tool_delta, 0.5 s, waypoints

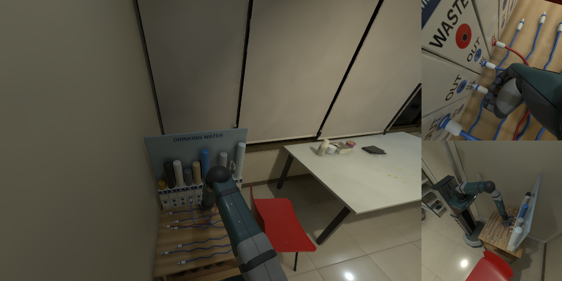R -79 944 591, -70 64 31, 71 69 18, 0, tips 18 35 107, 20 50 108, 7 45 63. Camera 1775, 0 54 84, 100 0 0

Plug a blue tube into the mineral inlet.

R508498504500500499501t502515492i503487490m500500501
